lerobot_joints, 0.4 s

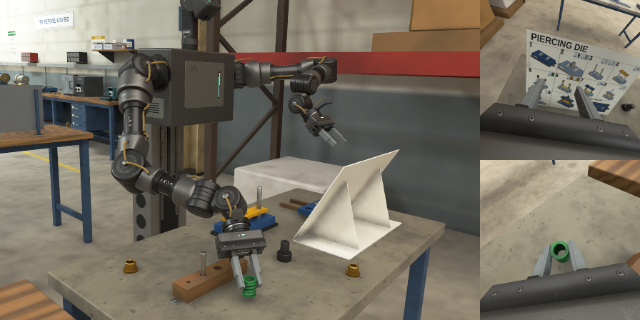R joints 31 30 -34 71 5 -58 -120, 697 -458 46, 63 -42 -65, -56 -83 0, 31. L joints 98 37 -108 128 -69 -57 -8, 583 215 279, 82 -7 -58, -8 -100 0, 60. Torso joints 832. Camera 1187 -1156 506, -59 78 -21, 79 61 4
{"right_j1.pos": 31.0, "right_j2.pos": 30.4, "right_j3.pos": -34.3, "right_j4.pos": 71.1, "right_j5.pos": 4.8, "right_j6.pos": -58.5, "right_j7.pos": -120.2, "right_grip.pos": 28, "left_j1.pos": 98.2, "left_j2.pos": 36.9, "left_j3.pos": -107.7, "left_j4.pos": 128.4, "left_j5.pos": -69.2, "left_j6.pos": -57.3, "left_j7.pos": -8.2, "left_grip.pos": 54, "t1.pos": 832.2}

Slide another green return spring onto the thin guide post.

{"right_j1.pos": 23.3, "right_j2.pos": 33.6, "right_j3.pos": -30.8, "right_j4.pos": 93.6, "right_j5.pos": -2.5, "right_j6.pos": -66.2, "right_j7.pos": -121.4, "right_grip.pos": 18, "left_j1.pos": 98.2, "left_j2.pos": 36.9, "left_j3.pos": -107.7, "left_j4.pos": 128.4, "left_j5.pos": -69.1, "left_j6.pos": -57.4, "left_j7.pos": -8.3, "left_grip.pos": 54, "t1.pos": 832.5}
